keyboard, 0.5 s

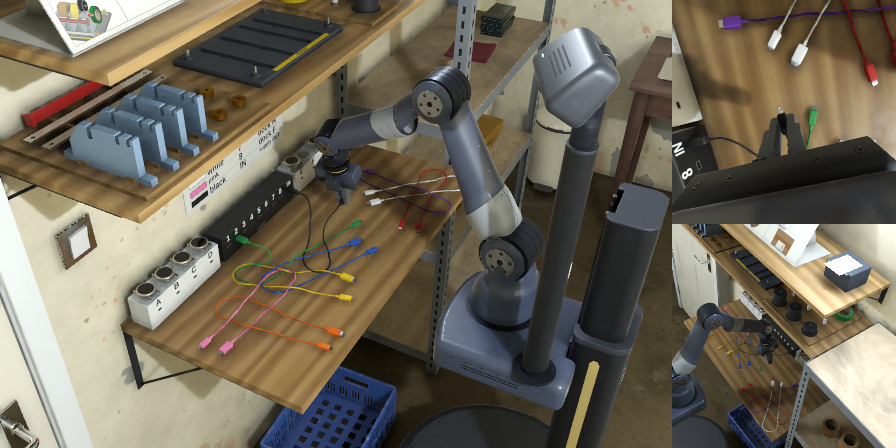R 3 1099 1565, 12 96 26, 90 1 -44, 11. Base. Camera 2085, -1 60 80, 100 1 0

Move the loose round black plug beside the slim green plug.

> d70 f15 s37 e27 x11
